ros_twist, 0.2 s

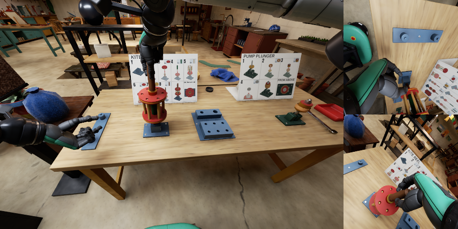R 556 30 1084, 0 0 -100, 96 28 0, 18, tips 14 31 124, 24 62 125, 6 65 125, -10 41 57, -21 41 51. L 478 239 933, 68 -72 -14, 9 -11 99, 18, tips 15 -24 125, 15 -70 126, 6 -43 74, -10 -40 66, -22 -39 59. Base. Head -5 32. Camera 170 -8 1247, 73 -7 -68, -9 -100 2

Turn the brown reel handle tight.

right_twist: {linear: {x: 0.002, y: 0.005, z: -0.001}, angular: {x: 0.00, y: 0.02, z: -2.11}}
right_gripper: {position: 0.003}
right_thumb: {thumb_x: 0.001, thumb_y: 0.023, thumb_z: -0.006}
right_index: {index_x: -0.001, index_y: -0.014, index_z: -0.001}
right_middle: {middle_x: 0.001, middle_y: -0.014, middle_z: -0.004}
right_ring: {ring_x: 0.002, ring_y: 0.008, ring_z: -0.004}
right_little: {little_x: 0.000, little_y: 0.000, little_z: 0.000}
left_twist: {linear: {x: 0.000, y: 0.000, z: 0.000}, angular: {x: 0.00, y: 0.00, z: 0.00}}
left_gripper: {position: 0.018}
left_thumb: {thumb_x: 0.000, thumb_y: 0.000, thumb_z: 0.000}
left_index: {index_x: 0.000, index_y: 0.000, index_z: 0.000}
left_middle: {middle_x: 0.000, middle_y: 0.000, middle_z: 0.000}
left_ring: {ring_x: 0.000, ring_y: 0.000, ring_z: 0.000}
left_little: {little_x: 0.000, little_y: 0.000, little_z: 0.000}
cmd_vel: {linear: {x: 0.000, y: 0.000}, angular: {z: 0.00}}
head: {pan: 0.00, tilt: 0.00}
